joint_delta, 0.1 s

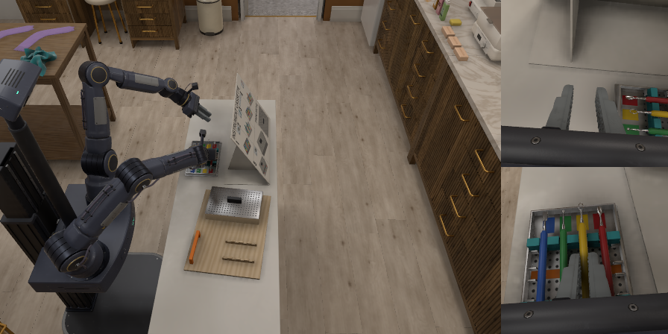R joints -43 68 2 63 32 32 110, 461 349 41, 3 73 -68, 100 -3 0, 8. L joints 78 12 37 101 27 28 107, 461 516 107, 71 -1 -71, -1 -100 0, 25. Torso joints 430. Base. Camera 688 -910 1306, -2 68 -73, 100 1 -1

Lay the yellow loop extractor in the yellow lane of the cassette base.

R505506506505502489488492 B500500500
